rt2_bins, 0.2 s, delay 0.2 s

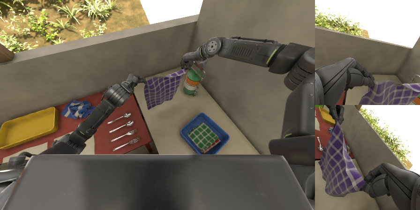R 618 -162 1145, 6 3 -100, 60 80 6, 0, tips 13 36 103, 20 45 105, 5 45 104, -8 36 47, -18 35 42. L 513 76 1157, 44 -69 -58, -84 -54 0, 0, tips 13 -35 106, 21 -41 105, 6 -39 106, -8 -36 47, -18 -35 43. Base. Head 0 60. Camera 121 -1 1577, 50 0 -87, 0 -100 0

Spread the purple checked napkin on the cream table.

0 132 130 129 129 126 126 255 128 128 128 128 128 128 128 128 128 128 128 128 128 128 128 131 129 129 128 128 129 254 128 128 128 128 128 128 128 128 128 128 128 128 128 128 128 128 128 128 128 128
